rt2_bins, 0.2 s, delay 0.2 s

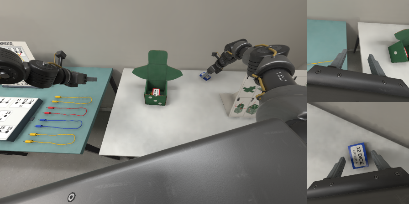R 637 -605 36, 32 12 -94, 34 -94 0, 76. L 612 205 224, 59 -37 -72, -53 -85 0, 62. Base. Camera 117 -18 630, 53 -14 -84, -26 -97 0

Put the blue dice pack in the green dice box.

0 128 128 128 128 128 128 78 128 128 128 128 128 128 111 128 128 128
